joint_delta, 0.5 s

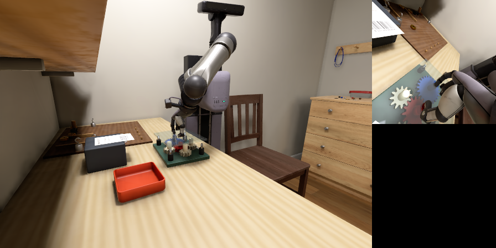R joints 131 -19 -40 105 -160 72 -43, 365 -314 841, 7 -9 -99, -99 -8 -6, 23, tips 13 15 91, 15 64 92, 6 38 53, -8 36 46. Torso joints 645. Base. Camera 945 -478 1043, -92 32 -25, 33 95 0

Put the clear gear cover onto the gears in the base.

R485499508490494501536485t501514494i501484494m500500500r500500500
